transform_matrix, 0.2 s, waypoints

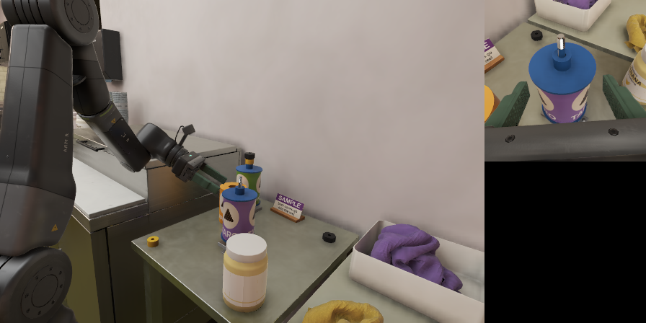R 506 -87 186, 26 -84 -48, -94 -33 6, 85. Base. Camera -89 -456 438, 86 43 -26, 46 -89 4
matrix: 0.205 -0.943 0.260 0.506 -0.437 -0.326 -0.838 -0.087 0.876 0.058 -0.479 0.186; gripper: 0.085
base: 0.000 0.000 0.000

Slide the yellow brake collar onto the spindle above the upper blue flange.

matrix: 0.262 -0.933 0.247 0.501 -0.555 -0.355 -0.752 -0.080 0.789 0.060 -0.611 0.191; gripper: 0.062
